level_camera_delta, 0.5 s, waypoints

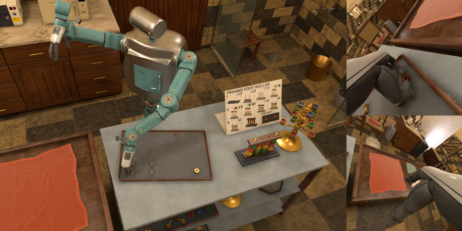R -527 967 1266, 0 100 0, -35 0 -94, 96, tips 15 -12 123, 21 106 124, 4 106 125. L -170 1476 873, 0 100 0, 11 0 99, 9, tips 18 -29 106, 18 -63 107, 6 -43 71. Base. Camera 2281, 5 75 66, 100 -7 0

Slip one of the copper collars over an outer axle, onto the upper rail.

R500500500 L514463501500500500491t500493498i501507497m500500495
